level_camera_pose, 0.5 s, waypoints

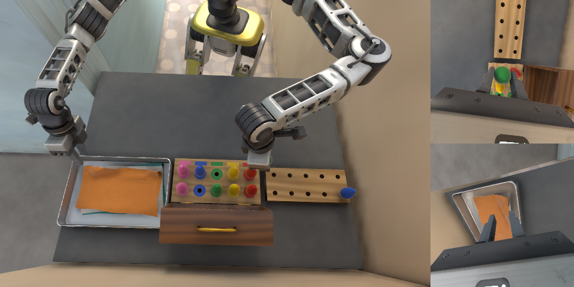R -389 672 222, -1 95 -32, 2 32 95, 28. L 150 594 190, 31 95 -6, -18 0 -98, 33. Base. Camera 1561, 2 93 37, 100 -2 0
R403668305499595468502532595028 L537648298531595494482500402033 B500500500

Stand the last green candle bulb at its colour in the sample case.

L514650297526595483445500417032
